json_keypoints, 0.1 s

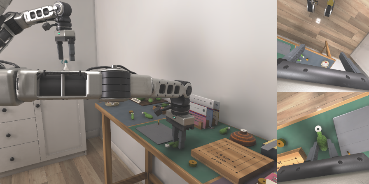R 579 -400 15, 0 0 -100, 31 95 0, 28. L 389 108 317, 0 0 -100, 0 100 0, 110. Base. Camera -8 -815 383, 66 72 -23, 74 -68 0
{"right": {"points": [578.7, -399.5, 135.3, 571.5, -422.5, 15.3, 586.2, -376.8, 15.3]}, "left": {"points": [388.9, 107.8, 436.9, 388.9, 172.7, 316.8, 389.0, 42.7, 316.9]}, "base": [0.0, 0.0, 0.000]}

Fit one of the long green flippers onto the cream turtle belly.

{"right": {"points": [576.0, -396.0, 152.3, 569.4, -414.6, 32.3, 582.8, -377.4, 32.3]}}
